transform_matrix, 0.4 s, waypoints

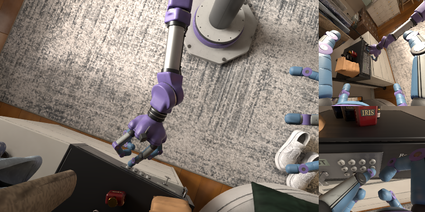R 890 -406 87, 85 -37 -36, -52 -56 -65, 13, tips 0 1 178, 34 0 132, 0 34 132, -34 0 132. L 735 -18 430, -1 -89 -45, -100 -4 9, 195, tips 0 110 179, 110 0 179, 0 -110 179, -110 0 179. Camera 809 -319 1056, -12 -1 -99, -9 100 0
right matrix: -0.042 -0.518 0.855 0.890 -0.743 -0.556 -0.373 -0.406 0.668 -0.650 -0.361 0.087; gripper: 0.013; thumb: 0.000 0.001 0.178; index: 0.034 0.000 0.132; middle: 0.000 0.034 0.132; ring: -0.034 0.000 0.132
left matrix: 0.094 -0.996 -0.008 0.735 -0.452 -0.035 -0.891 -0.018 0.887 0.087 -0.453 0.430; gripper: 0.195; thumb: 0.000 0.110 0.179; index: 0.110 0.000 0.179; middle: 0.000 -0.110 0.179; ring: -0.110 0.000 0.179

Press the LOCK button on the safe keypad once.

right matrix: -0.042 -0.517 0.855 0.883 -0.743 -0.556 -0.373 -0.404 0.668 -0.651 -0.361 0.087; gripper: 0.015; thumb: 0.000 0.000 0.179; index: 0.034 0.000 0.133
left matrix: 0.094 -0.996 -0.008 0.735 -0.452 -0.036 -0.891 -0.018 0.887 0.087 -0.453 0.430
